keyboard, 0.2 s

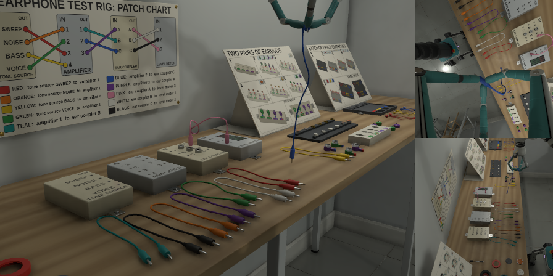R 194 14 845, 0 100 -7, 8 7 99, 12, tips 0 -16 165, 9 5 166, -9 4 166. Base. Camera 318, 0 25 97, 100 0 0

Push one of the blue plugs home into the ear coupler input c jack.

> a6 f23 s3 i3 x12
